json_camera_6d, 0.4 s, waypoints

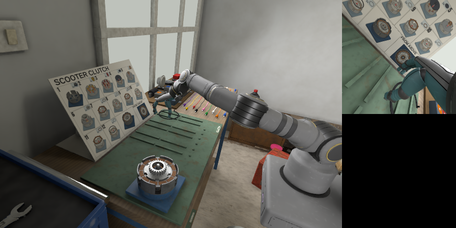R -42 -1 901, -8 89 45, -91 -25 33, 60, tips 13 3 105, 18 75 105, 4 76 105. Base. Camera 1279, 7 -89 -45
{"arm": {"position": [-0.042, -0.001, 0.901], "rotation": [-0.408, 0.385, -0.828, -0.910, -0.248, 0.333], "gripper": 0.060, "thumb": [0.013, 0.003, 0.105], "index": [0.018, 0.075, 0.105], "middle": [0.004, 0.076, 0.105]}, "base": [0.000, 0.000, 0.000]}

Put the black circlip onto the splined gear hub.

{"arm": {"position": [-0.040, -0.002, 0.903], "rotation": [-0.407, 0.382, -0.829, -0.910, -0.248, 0.333], "gripper": 0.060, "thumb": [0.013, 0.004, 0.105], "index": [0.018, 0.076, 0.106], "middle": [0.004, 0.076, 0.105]}, "base": [0.000, -0.072, 0.002]}
